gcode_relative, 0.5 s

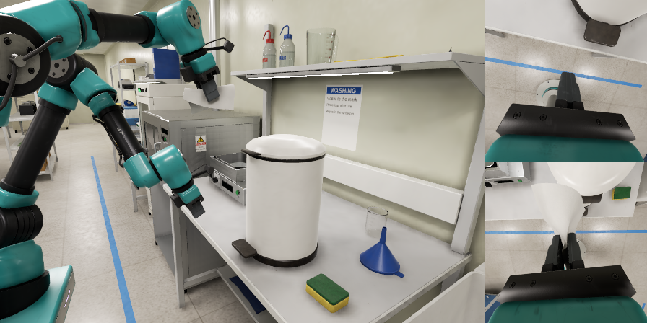R 589 71 517, 39 14 -91, 30 -95 -1, 11. L 545 92 161, 40 8 -91, 19 -98 -1, 0. Camera 394 -678 539, 35 90 -27, 93 -36 0

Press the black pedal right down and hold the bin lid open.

T1 G91 G1 X9.5 Y-38.5 Z20.3 A0.1 B-0.4 C0.1 S6.0
T2 G91 G1 X78.7 Y-58.8 Z-58.8
